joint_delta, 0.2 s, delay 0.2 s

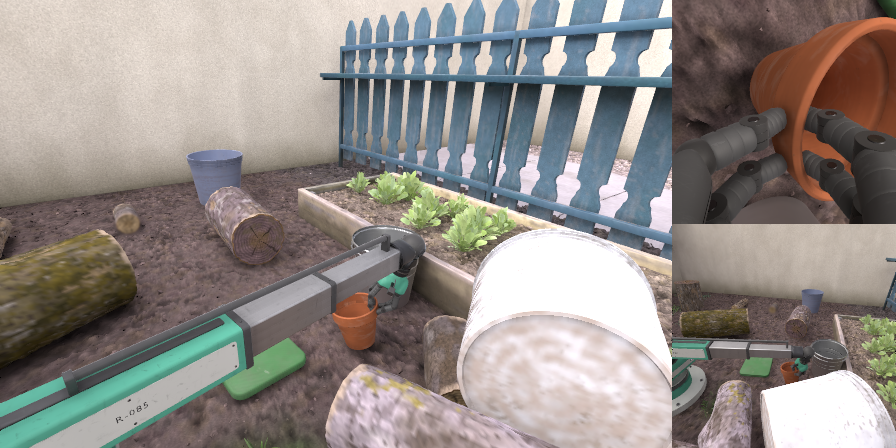R joints -11 204 228 18 -101 -120, 885 236 153, -25 26 -93, -63 69 36, 2, tips 18 -4 145, 18 13 149, -18 16 148, -18 -5 145. Torso joints 54. Camera 222 -512 849, 51 77 -38, 84 -55 1

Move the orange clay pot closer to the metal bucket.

R505503503518487500498t500523485i500459472m500464477r500534476 T472
